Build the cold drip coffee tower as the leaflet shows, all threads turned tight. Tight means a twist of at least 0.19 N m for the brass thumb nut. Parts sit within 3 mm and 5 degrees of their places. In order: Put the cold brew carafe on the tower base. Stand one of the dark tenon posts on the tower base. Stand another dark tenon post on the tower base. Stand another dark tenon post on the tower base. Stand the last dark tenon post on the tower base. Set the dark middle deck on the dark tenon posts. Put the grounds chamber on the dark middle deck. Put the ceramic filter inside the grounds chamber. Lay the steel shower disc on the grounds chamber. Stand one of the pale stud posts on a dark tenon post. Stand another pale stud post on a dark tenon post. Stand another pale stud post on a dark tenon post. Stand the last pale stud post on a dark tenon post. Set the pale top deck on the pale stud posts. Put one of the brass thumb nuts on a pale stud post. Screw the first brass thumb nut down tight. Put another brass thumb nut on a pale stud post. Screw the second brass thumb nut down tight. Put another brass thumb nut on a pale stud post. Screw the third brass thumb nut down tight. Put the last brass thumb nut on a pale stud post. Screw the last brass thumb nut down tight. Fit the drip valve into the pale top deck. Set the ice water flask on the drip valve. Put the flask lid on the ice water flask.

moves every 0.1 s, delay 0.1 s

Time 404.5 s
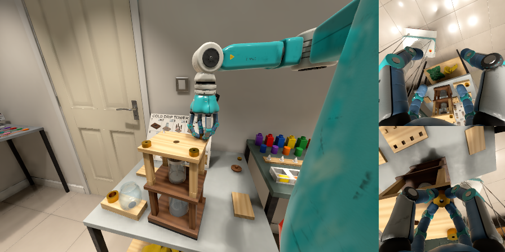C520 R512540340500600501518501402018t500484621i516500622m500516622r484500622e583480344 L404487200500600500402500482077t500545623i545500623m500454623r454500623e394455132 E450520

hold
hold
R501500500500512501500
R501500500499524501500
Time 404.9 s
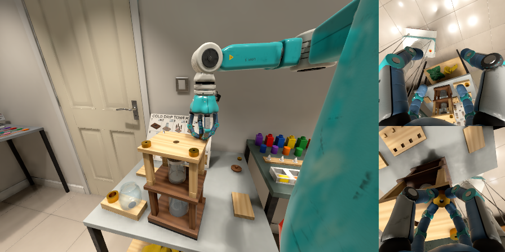C520 R511540340501600501514501401018t500484621i516500622m500516622r484500622e583481344 L404487200500600500402500482077t500545623i545500623m500454623r454500623e394455132 E450520

R500501499499529500500
R500501499500528500500
R500500499500518500500
R501500499500507500500
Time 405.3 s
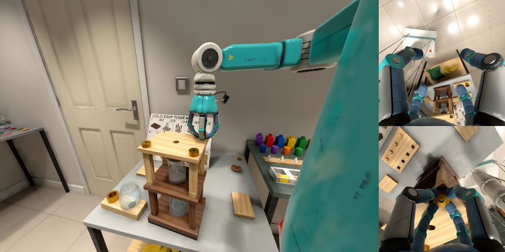C520 R511540340501600501475501403018t500484621i516500622m500516622r484500622e583481344 L404487200500600500402500482077t500545623i545500623m500454623r454500623e394455132 E450520

hold
hold
R500501500500513500500
R500501500500525500500
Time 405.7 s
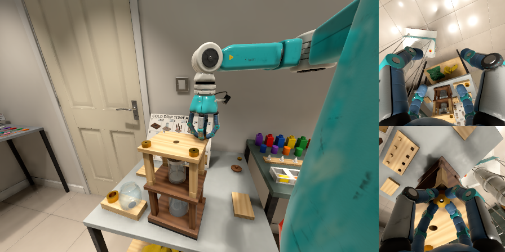C520 R511540340501600501471501404018t500484621i516500622m500516622r484500622e583481344 L404487200500600500402500482077t500545623i545500623m500454623r454500623e394455132 E450520

R500500499500529500500
R501501499500528501500
R501501500500518501500
hold
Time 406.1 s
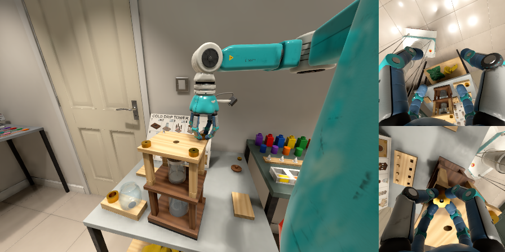C520 R511541340500600501437501423018t500484621i516500622m500516622r484500622e583482344 L404487200500600500402500482077t500545623i545500623m500454623r454500623e394455132 E450520

R500501500500502500500
hold
R500500500500502500500
R500500499500507500500
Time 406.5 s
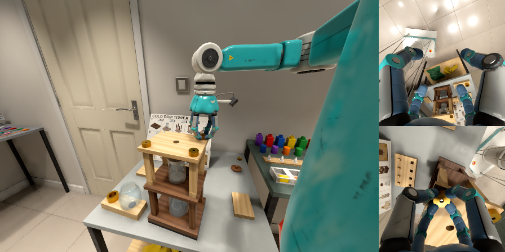C520 R511541340501600500435501424018t500484621i516500622m500516622r484500622e583482344 L404487200500600500402500482077t500545623i545500623m500454623r454500623e394455132 E450520

R500501500500513500500
R500501500500516500500
R500500500500515500500
R500501500500510500500
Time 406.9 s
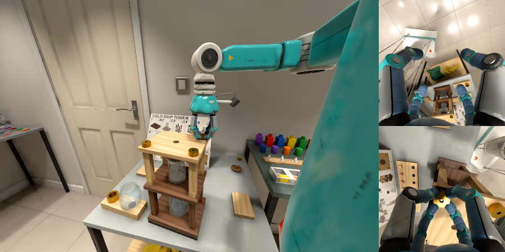C520 R511540340501600500423501437018t500484621i516500622m500516622r484500622e583482344 L404487200500600500402500482077t500545623i545500623m500454623r454500623e394455132 E450520

hold
hold
R501500500500508500500
R501500500500515500500
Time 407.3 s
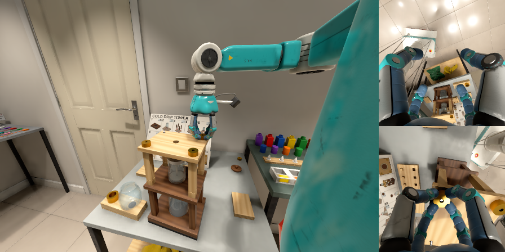C520 R511541340501600500419501442018t500484621i516500622m500516622r484500622e583482344 L404487200500600500402500482077t500545623i545500623m500454623r454500623e394455132 E450520

R500500500500518500500
R500500500500517501500
R500500500500511501500
R501500500500505500500
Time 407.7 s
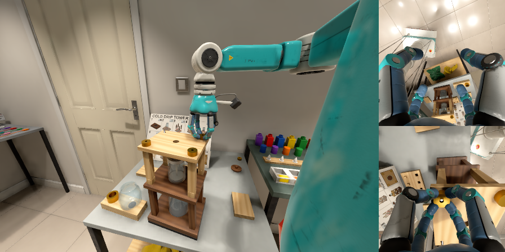C520 R511540340500600500408500461018t500484621i516500622m500516622r484500622e583483344 L404487200500600500402500482077t500545623i545500623m500454623r454500623e394455132 E450520

hold
hold
R500500500t500523485i467500474m500466474r532500476
Rt500508496i487500494m500487494r513500494
Rt500499500i501500500m500501500r499500500
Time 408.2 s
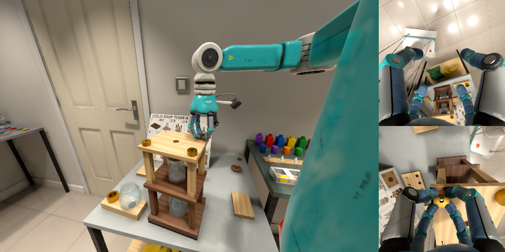C520 R511540340501600500408500462019t500484622i516500622m500516622r484500622e583483344 L404487200500600500402500482077t500545623i545500623m500454623r454500623e394455132 E450520

Rt500498500i502500500m500502500r498500500
Rt500498500i503500500m500503500r498500500
Rt500497500i503500500m500503500r497500500
Rm500503500
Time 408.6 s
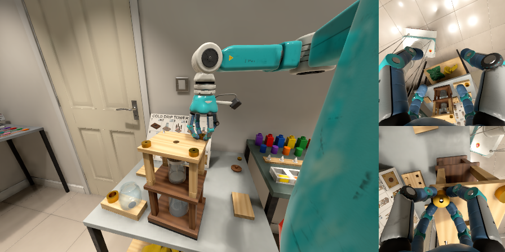C520 R511541340501600500407500463025t500480622i519500622m500519623r480500622e583483344 L404487200500600500402500482077t500545623i545500623m500454623r454500623e394455132 E450520

hold
Rt500500499
hold
R500497500t500501500
R500489499
R500481498500499500500t500499501i503500500m500503500r499500500
